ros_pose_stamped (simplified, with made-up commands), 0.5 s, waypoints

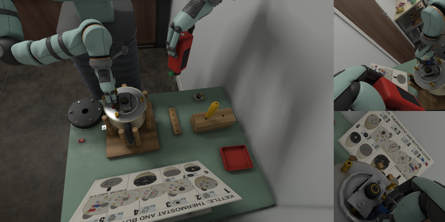R 392 44 207, 0 0 -100, 100 -1 0, 13, tips 13 27 104, 17 52 105, 4 52 105. L 409 251 420, 0 0 -100, -58 82 0, 36, tips 11 -14 104, 17 -62 105, 3 -63 105. Base. Camera 740 130 693, -47 17 -87, 19 98 8
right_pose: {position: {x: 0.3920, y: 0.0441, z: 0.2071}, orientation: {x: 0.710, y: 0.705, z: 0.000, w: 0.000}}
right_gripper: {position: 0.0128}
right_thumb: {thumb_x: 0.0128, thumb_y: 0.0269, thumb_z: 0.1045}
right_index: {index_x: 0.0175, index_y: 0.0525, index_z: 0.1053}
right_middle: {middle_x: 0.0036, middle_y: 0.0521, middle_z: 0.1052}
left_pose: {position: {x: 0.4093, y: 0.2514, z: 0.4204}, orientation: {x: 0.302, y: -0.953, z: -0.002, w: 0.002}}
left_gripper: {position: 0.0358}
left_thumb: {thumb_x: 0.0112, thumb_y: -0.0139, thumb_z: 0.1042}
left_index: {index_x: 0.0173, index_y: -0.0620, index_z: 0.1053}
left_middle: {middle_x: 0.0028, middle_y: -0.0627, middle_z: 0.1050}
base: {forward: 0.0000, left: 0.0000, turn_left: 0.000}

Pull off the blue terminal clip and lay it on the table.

right_pose: {position: {x: 0.3918, y: 0.0440, z: 0.2072}, orientation: {x: 0.710, y: 0.705, z: 0.000, w: 0.000}}
right_gripper: {position: 0.0000}
right_thumb: {thumb_x: 0.0148, thumb_y: 0.0473, thumb_z: 0.0969}
right_index: {index_x: 0.0166, index_y: 0.0379, index_z: 0.1007}
right_middle: {middle_x: 0.0036, middle_y: 0.0443, middle_z: 0.1027}
left_pose: {position: {x: 0.4091, y: 0.2513, z: 0.4214}, orientation: {x: 0.302, y: -0.953, z: -0.002, w: 0.001}}
left_gripper: {position: 0.0212}
left_thumb: {thumb_x: 0.0132, thumb_y: -0.0479, thumb_z: 0.0932}
left_index: {index_x: 0.0168, index_y: -0.0413, index_z: 0.0988}
left_middle: {middle_x: 0.0037, middle_y: -0.0497, middle_z: 0.1011}
base: {forward: 0.0002, left: 0.0001, turn_left: 0.000}
